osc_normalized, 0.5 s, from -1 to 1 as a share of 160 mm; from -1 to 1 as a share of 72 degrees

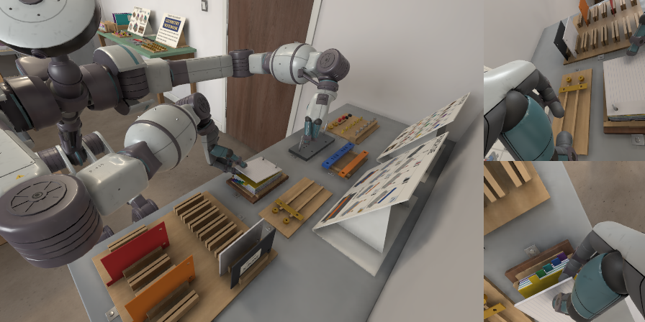R 571 295 72, 82 42 -39, -43 1 -90, 5, tips 22 40 153, 25 77 155, 9 54 87. L 713 488 161, 0 0 -100, -38 93 0, 12, tips 24 -35 133, 26 -81 135, 8 -54 93. Base. Camera 948 -196 584, -47 63 -62, 77 64 6

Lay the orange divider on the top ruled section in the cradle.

[-0.023, -0.174, 0.096, -0.017, 0.134, -0.009, 0.92, -0.006, 0.002, 0.000, 0.000, 0.000, 0.000, 0.000, 0.005, 0.017, 0.000, 0.000, 0.000, 0.000, 0.000, 0.000, 0.80, 0.000, 0.000, 0.000, 0.000, 0.000, 0.000, 0.000, 0.000, 0.000, 0.000, 0.000, 0.000]
